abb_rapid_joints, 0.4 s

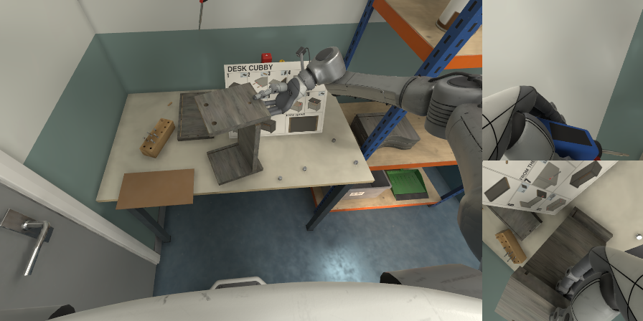R joints 62 48 -83 61 -27 67 -109, 660 -103 1098, -25 96 9, 0 9 -100, 11, tips 16 34 134, 25 61 136, 5 62 135, -11 62 131. L joints 126 19 -120 52 -94 64 -142, 808 15 1382, 27 60 -75, -96 21 -18, 35, tips 14 -24 133, 23 -75 136, 7 -75 136, -12 -67 131. Torso joints 884. Base. Head -5 56. Camera 130 -9 1571, 55 -5 -83, -9 -100 0
T_ROB_R: MoveAbsJ [62.2,48.2,-82.7,60.9,-27.4,67.4,-108.9], vmax, fine, tool0;
T_ROB_R: g_MoveTo 11.1;
T_ROB_R: Set_thumb [15.9,34.3,134.0];
T_ROB_R: Set_index [25.0,61.5,135.6];
T_ROB_R: Set_middle [5.1,61.7,134.9];
T_ROB_R: Set_ring [-10.7,61.6,131.0];
T_ROB_L: MoveAbsJ [126.4,19.1,-120.3,52.2,-93.7,64.1,-141.6], vmax, fine, tool0;
T_ROB_L: g_MoveTo 34.8;
T_ROB_L: Set_thumb [14.3,-24.3,133.1];
T_ROB_L: Set_index [22.8,-75.1,136.2];
T_ROB_L: Set_middle [6.5,-75.4,136.3];
T_ROB_L: Set_ring [-12.1,-67.4,131.5];
Set_torso [884.4];
Set_base [0.0,0.0,0.0];
Set_head [-5.1,55.9];

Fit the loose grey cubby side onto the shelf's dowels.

T_ROB_R: MoveAbsJ [61.7,47.6,-82.6,60.0,-27.0,67.9,-109.5], vmax, fine, tool0;
T_ROB_R: g_MoveTo 0.0;
T_ROB_R: Set_thumb [18.9,89.2,98.0];
T_ROB_R: Set_index [18.0,22.5,111.6];
T_ROB_R: Set_middle [6.1,47.6,127.9];
T_ROB_R: Set_ring [-11.2,55.0,128.6];
T_ROB_L: MoveAbsJ [126.5,19.1,-120.3,52.2,-93.7,64.2,-141.6], vmax, fine, tool0;
T_ROB_L: g_MoveTo 20.1;
T_ROB_L: Set_thumb [18.3,-82.3,101.1];
T_ROB_L: Set_index [21.3,-39.0,121.2];
T_ROB_L: Set_middle [5.5,-54.1,128.2];
T_ROB_L: Set_ring [-10.8,-61.0,129.3];
